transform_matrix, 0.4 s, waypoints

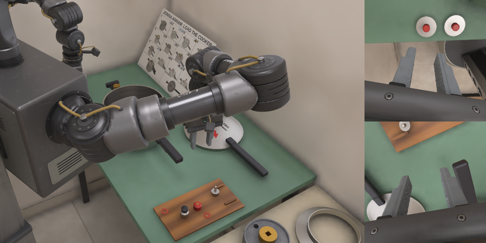R 433 -296 187, 0 0 -100, -87 50 0, 42. L 404 256 165, 0 1 -100, -57 -82 -1, 28. Base. Camera -327 -790 988, 63 47 -62, 62 -78 3
right matrix: -0.501 -0.866 0.000 0.433 -0.866 0.501 0.001 -0.296 -0.001 0.001 -1.000 0.187; gripper: 0.042
left matrix: 0.823 -0.568 -0.001 0.404 -0.568 -0.823 0.008 0.256 -0.005 -0.006 -1.000 0.165; gripper: 0.028
base: 0.000 0.000 0.000

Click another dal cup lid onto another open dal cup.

right matrix: -0.405 -0.914 0.003 0.562 -0.914 0.405 -0.001 -0.281 0.000 -0.003 -1.000 0.144
left matrix: 0.823 -0.568 0.001 0.404 -0.568 -0.823 0.002 0.257 0.000 -0.002 -1.000 0.072; gripper: 0.034
base: 0.000 0.000 -0.001
